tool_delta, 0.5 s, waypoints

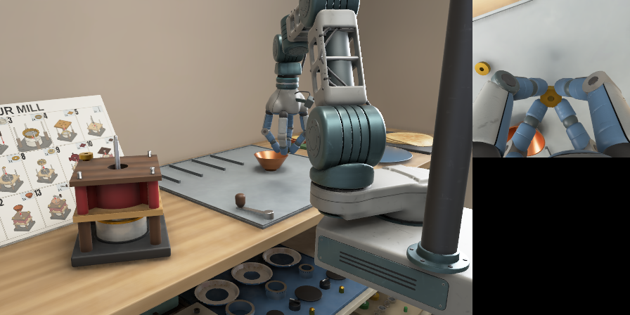R 133 272 1135, 0 100 0, -96 0 28, 20, tips 0 -20 157, 19 0 157, 0 20 157, -20 0 157. Base. Camera 397, 0 26 97, 100 0 0

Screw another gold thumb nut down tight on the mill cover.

R608561466500501419486t500513494i480500489m500479489r519500490 B500500500
